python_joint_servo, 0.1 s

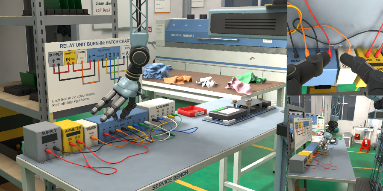R joints -28 65 -10 110 -29 -18 -44, 673 228 154, 32 15 -93, -17 98 10, 17, tips 0 -21 176, 30 122 159, 0 19 178, -30 125 157. Torso joints 847. Base. Camera -629 1091 571, 78 -59 -21, -61 -79 -1
arm.servo_j([-0.488, 1.128, -0.168, 1.928, -0.507, -0.318, -0.763])
arm.gripper.move(0.017)
arm.move_thumb(0.000, -0.021, 0.176)
arm.move_index(0.030, 0.122, 0.159)
arm.move_middle(0.000, 0.019, 0.178)
arm.move_ring(-0.030, 0.125, 0.157)
torso.move(0.847)
base.move(0.000, 0.000, 0.000)

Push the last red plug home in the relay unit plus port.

arm.servo_j([-0.519, 1.059, -0.175, 2.061, -0.475, -0.354, -0.754])
arm.gripper.move(0.036)
arm.move_thumb(0.000, -0.032, 0.176)
arm.move_index(0.030, 0.125, 0.157)
arm.move_middle(0.000, 0.029, 0.178)
